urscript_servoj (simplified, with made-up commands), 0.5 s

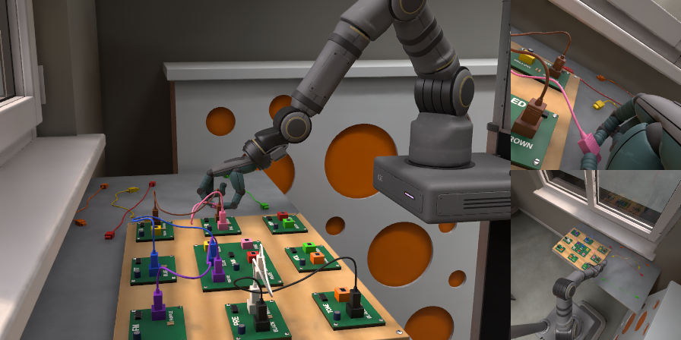R joints -35 37 -22 113 19 -16 22, 566 120 826, 25 20 -95, 94 -28 19, 4, tips 14 26 90, 15 49 91, 5 38 53. Torso joints 510. Base. Camera 660 1149 1133, -16 -96 -22, -99 16 -1
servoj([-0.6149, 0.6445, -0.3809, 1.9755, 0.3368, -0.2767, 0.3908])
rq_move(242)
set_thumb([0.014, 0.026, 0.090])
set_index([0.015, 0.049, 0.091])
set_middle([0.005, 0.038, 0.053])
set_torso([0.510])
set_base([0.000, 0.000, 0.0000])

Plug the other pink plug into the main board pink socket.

servoj([-0.9561, 0.7664, -0.8417, 1.8036, 0.4839, 0.2432, 0.3610])
rq_move(255)
set_thumb([0.016, 0.031, 0.088])
set_index([0.016, 0.045, 0.090])
